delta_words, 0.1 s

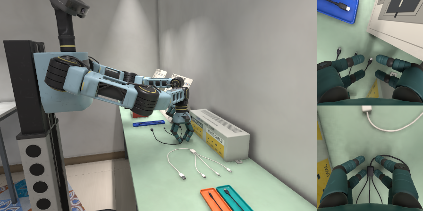R 105 412 950, 2 99 -10, -97 0 -23, 21, tips 19 -19 131, 19 18 131, -19 17 130, -19 -16 131. L 101 391 1174, 0 100 0, 85 0 53, 20, tips 19 18 109, 19 -18 109, -19 -18 109, -19 18 109. Base. Camera 430, -1 25 97, 100 3 0

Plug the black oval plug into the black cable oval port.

R up 13 away 1 tipaway 0 open 4t500499500i500503500m500504500r500496499 L right 1 down 3 near 1 cw 2 open 1t500501500i500500500m500500500r500500500 B500500500
